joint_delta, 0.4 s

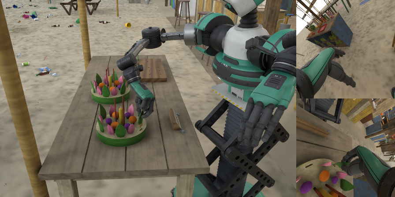R joints 86 45 -87 98 113 -68 -90, 454 -71 86, 25 11 -96, -65 75 -9, 3, tips 15 37 124, 24 55 125, 6 56 125, -10 42 59, -21 40 54. L joints 83 113 -52 136 86 -78 47, 349 400 281, -1 0 -100, -94 -34 0, 96, tips 15 12 123, 21 -106 124, 4 -106 125, -13 -107 122, -28 -104 102. Torso joints 261. Base. Camera 783 762 612, -35 -82 -45, -92 39 0

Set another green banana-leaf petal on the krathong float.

R483504505491509506475497t501505499i499497499m500498499r500500500l500500500 L500500500500500501499500 B500500500
